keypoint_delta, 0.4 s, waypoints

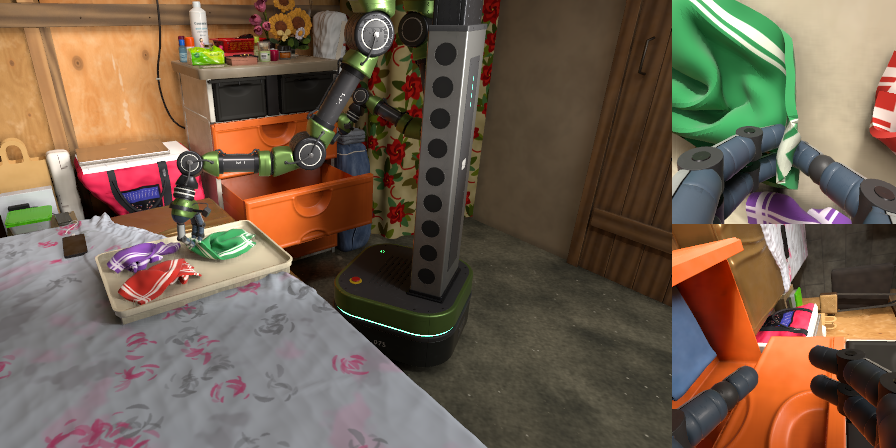R -74 450 1890, -92 31 -23, -30 -95 -7, 36, tips 0 -27 145, 12 26 147, -12 26 147. L -435 627 1261, 6 98 17, -38 18 -91, 0, tips 0 12 145, 12 -6 147, -12 -6 147. Base. Camera 1192, 0 41 91, 100 0 0

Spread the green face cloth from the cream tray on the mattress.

R501501499497494501500502503t500501500i500500500m500499500 L536458507451494516443496509t500472484i500522487m500524487 B500500500
